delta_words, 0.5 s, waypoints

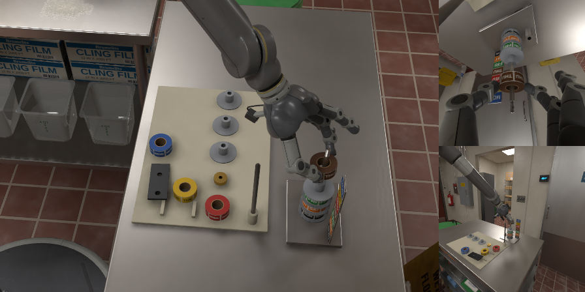R 213 942 719, 56 78 -28, 49 -4 87, 48, tips 0 -37 176, 30 95 177, 0 35 178, -30 95 177. Base. Camera 1137, 1 78 62, 100 -1 0

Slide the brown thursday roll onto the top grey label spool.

R left 3 down 34 away 1 tipnear 2 tipright 3 close 15t500508498i500500500m500487497r500500500 B500500500
